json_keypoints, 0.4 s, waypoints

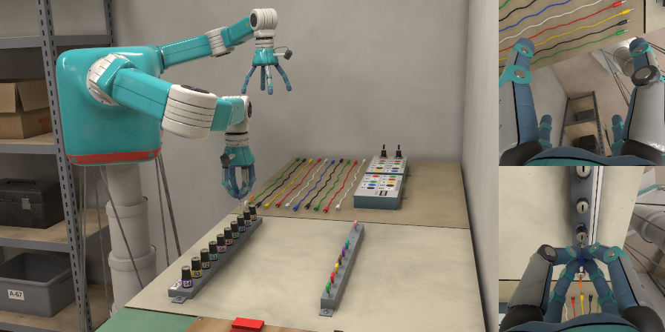R 315 -281 118, -1 -1 -100, -34 94 0, 7, tips 0 -10 122, 10 0 122, 0 10 122, -10 0 122. L 459 108 341, 0 0 -100, 0 -100 0, 126, tips 0 73 123, 73 0 123, 0 -73 123, -73 0 123. Base. Camera 185 -1582 498, 12 97 -23, 99 -13 -5
{"right": {"points": [316.0, -280.7, 238.3, 319.3, -294.1, 118.4, 310.2, -268.8, 118.3], "thumb": [0.0, -10.3, 121.9], "index": [9.6, 0.0, 122.2], "middle": [0.0, 10.0, 121.7], "ring": [-10.2, 0.0, 121.7]}, "left": {"points": [458.9, 107.8, 461.4, 458.7, 34.8, 341.4, 458.6, 180.9, 341.5], "thumb": [0.0, 72.7, 123.1], "index": [72.8, 0.0, 123.1], "middle": [0.0, -72.8, 123.1], "ring": [-72.8, 0.0, 123.1]}, "base": [0.0, 0.0, 0.000]}

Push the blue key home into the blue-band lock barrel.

{"right": {"points": [315.1, -279.0, 222.5, 318.3, -289.4, 102.6, 311.6, -270.5, 102.4], "thumb": [0.0, -3.8, 118.3], "index": [-1.6, 0.0, 116.0], "middle": [0.0, 0.5, 116.3], "ring": [0.3, 0.0, 116.1]}, "left": {"points": [458.7, 108.3, 460.9, 458.6, 35.2, 340.9, 458.6, 181.3, 340.9]}, "base": [0.0, 0.0, -0.001]}
